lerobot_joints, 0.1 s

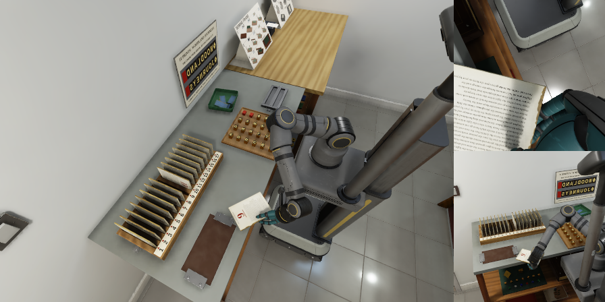R joints -20 68 73 116 80 -77 119, 235 384 6, 84 28 -47, -45 -15 -88, 15, tips 13 26 104, 18 52 106, 3 54 105. Torso joints 576. Base. Camera 204 699 887, 28 -52 -81, -90 -43 -4
{"j1.pos": -20.1, "j2.pos": 68.5, "j3.pos": 73.3, "j4.pos": 115.7, "j5.pos": 79.8, "j6.pos": -77.2, "j7.pos": 119.1, "grip.pos": 19, "thumb_x.pos": 12.8, "thumb_y.pos": 25.5, "thumb_z.pos": 104.4, "index_x.pos": 18.2, "index_y.pos": 52.2, "index_z.pos": 105.8, "middle_x.pos": 3.5, "middle_y.pos": 54.4, "middle_z.pos": 105.0, "t1.pos": 576.4, "forward.pos": 0.0, "left.pos": 0.0, "turn_left.pos": 0.0}

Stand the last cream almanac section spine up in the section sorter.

{"j1.pos": -19.5, "j2.pos": 68.5, "j3.pos": 73.7, "j4.pos": 115.9, "j5.pos": 79.8, "j6.pos": -77.5, "j7.pos": 118.7, "grip.pos": 9, "thumb_x.pos": 12.8, "thumb_y.pos": 29.4, "thumb_z.pos": 104.4, "index_x.pos": 18.2, "index_y.pos": 45.8, "index_z.pos": 104.7, "middle_x.pos": 3.5, "middle_y.pos": 50.5, "middle_z.pos": 105.0, "t1.pos": 577.2, "forward.pos": 0.0, "left.pos": -0.1, "turn_left.pos": 0.0}
